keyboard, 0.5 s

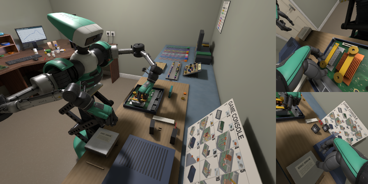R -154 481 458, 0 100 0, 100 0 8, 32, tips 15 23 125, 23 71 126, 6 70 126, -10 40 66, -22 39 60. L 31 569 762, 1 100 1, 75 -1 66, 32, tips 14 -23 125, 24 -70 125, 6 -70 126, -10 -41 59, -22 -40 53. Base. Camera 644, -1 55 83, 100 1 0

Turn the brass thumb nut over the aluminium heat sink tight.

R> x1 L> a1 r1 q48 thumb 0 -1 0 middle 0 1 0 ring 0 0 4 little 0 1 4
